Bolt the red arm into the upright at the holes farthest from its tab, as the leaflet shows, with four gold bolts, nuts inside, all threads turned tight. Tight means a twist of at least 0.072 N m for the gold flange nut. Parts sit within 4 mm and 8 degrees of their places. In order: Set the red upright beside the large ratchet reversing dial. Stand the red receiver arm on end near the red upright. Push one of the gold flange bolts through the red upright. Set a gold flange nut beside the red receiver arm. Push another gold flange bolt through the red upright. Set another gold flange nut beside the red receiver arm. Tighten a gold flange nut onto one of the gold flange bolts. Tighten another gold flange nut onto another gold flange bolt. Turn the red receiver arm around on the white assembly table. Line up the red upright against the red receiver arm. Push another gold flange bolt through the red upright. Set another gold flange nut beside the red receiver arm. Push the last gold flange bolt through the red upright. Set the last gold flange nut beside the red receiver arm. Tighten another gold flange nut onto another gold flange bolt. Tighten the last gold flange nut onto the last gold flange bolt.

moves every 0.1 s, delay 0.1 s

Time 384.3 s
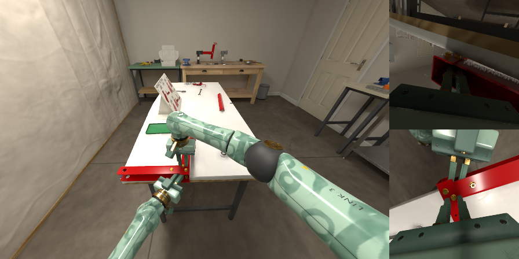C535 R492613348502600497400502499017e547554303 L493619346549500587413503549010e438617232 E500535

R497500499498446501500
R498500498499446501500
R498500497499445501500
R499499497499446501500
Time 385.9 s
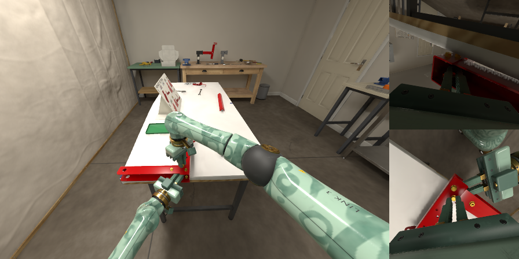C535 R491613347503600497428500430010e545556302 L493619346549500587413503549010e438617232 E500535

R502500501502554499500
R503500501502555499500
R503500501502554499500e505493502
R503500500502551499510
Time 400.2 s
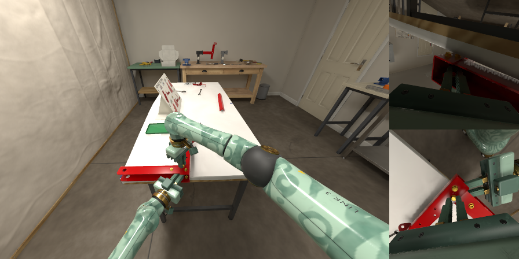C535 R491613347503600497436500423011e545557302 L493619346549500587413503549010e438617232 E500535

R503499501502554499500
R503499500502555499500
R503499500502555499500
R502499499502551499510e505493502
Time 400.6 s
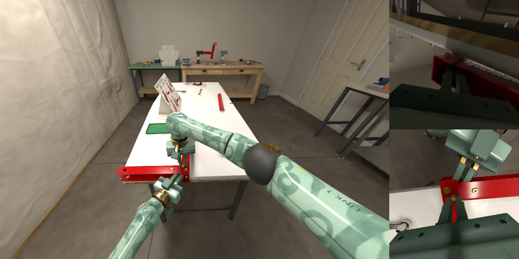C535 R492613348503600497400503496011e546555303 L493619346549500587413503549010e438617232 E500535

R502499500501531500507
hold
R500500499500501500500
R499500499500496500500
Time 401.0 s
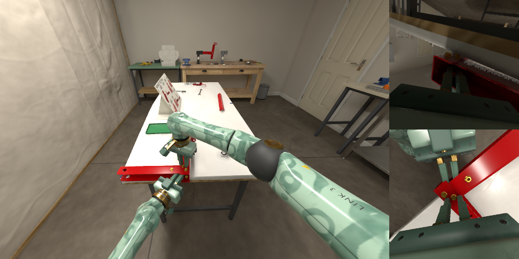C535 R493613348503600497410504543018e547554304 L493619346549500587413503549010e438617232 E500535

R498500500500477500500
R498499500499456501500
R498500499498447501500
R498500499498446501500
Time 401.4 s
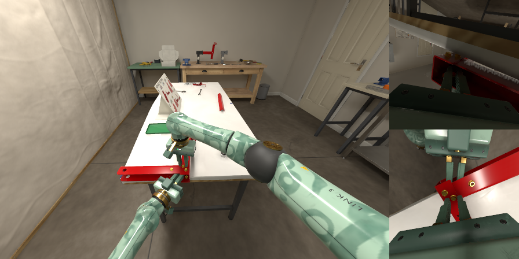C535 R492613348503600497400503509018e547555303 L493619346549500587413503549010e438617232 E500535

R497499499499445501500
R498500498499445501500
R498500498498446501500
R499499498498446501500
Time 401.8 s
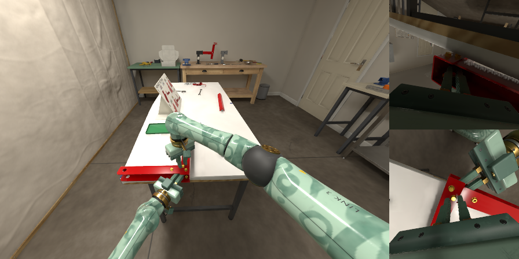C535 R491614347502600498427500432018e545557302 L493619346549500587413503549010e438617232 E500535

R499500497499446501500
R500500497499449501482
R500499498499469500500
R500499499500490500500
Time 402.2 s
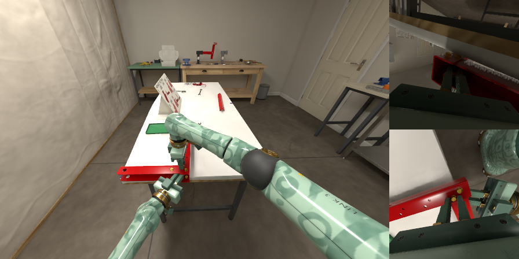C535 R491614346502600497499497400011e545559302 L493619346549500587413503549010e438617232 E500535

hold
R500499500500504500500
R500499500501523499500e500494501
R500499501502544499500
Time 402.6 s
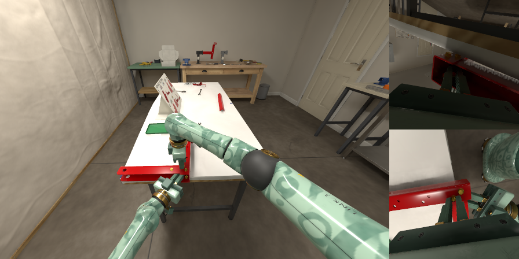C535 R491614346502600497506497400011e545559302 L493619346549500587413503549010e438617232 E500535

R501499502502553499500
R501499502501554499500
R502499502502554499500
R502499501502554499500
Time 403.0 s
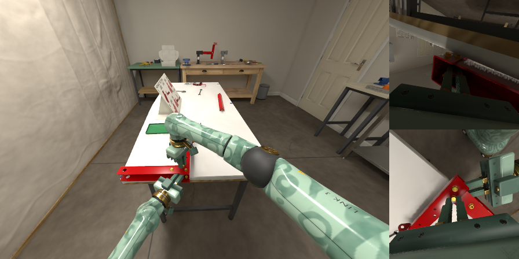C535 R491614347503600497436500423011e545557302 L493619346549500587413503549010e437617232 E500535

R503499501502555499500
R503499501502555499500
R503499500502555499500e506494503
R503499500502550499510
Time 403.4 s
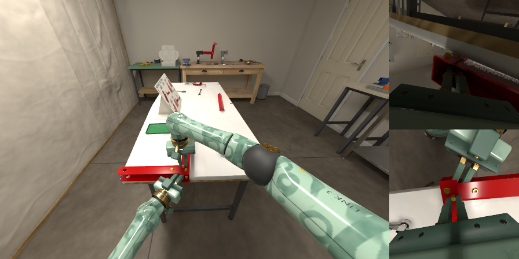C535 R492614348503600497400503496011e546556303 L493619346549500587413503549010e437617232 E500535

R502499500501531500506
R500499499501507500500
R498500499500478500500
R498500500498455501500
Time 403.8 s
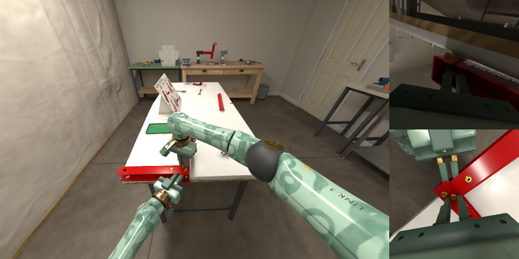C535 R493613348503600498409503541017e548554303 L493619346549500587413503549010e438617232 E500535

R498500500498447501500
R497499499499446501500
R497499498499446501500
R498500498498445501500
